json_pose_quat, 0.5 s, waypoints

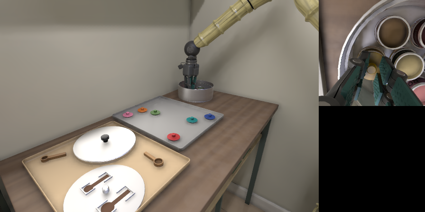R 757 -485 67, 0 0 -100, -58 -81 0, 19. Base. Camera 547 554 408, 34 -85 -40, -93 -36 -1
{"arm": {"position": [0.757, -0.485, 0.067], "rotation": [0.001, -0.952, 0.305, -0.002], "gripper": 0.019}, "base": [0.000, 0.000, 0.000]}

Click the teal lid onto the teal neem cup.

{"arm": {"position": [0.744, -0.434, 0.115]}}
